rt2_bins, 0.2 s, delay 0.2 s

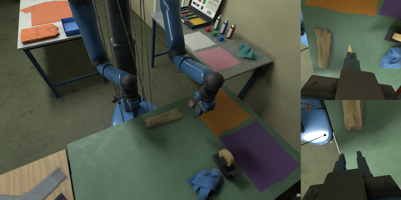R 418 -132 276, 10 0 -100, 100 1 10, 31. L 604 151 353, 0 0 -100, 100 -3 0, 2. Base. Camera 898 -269 1007, -56 28 -78, 42 91 2

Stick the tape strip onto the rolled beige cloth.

0 128 128 128 128 128 128 171 128 128 128 128 128 128 254 129 128 128
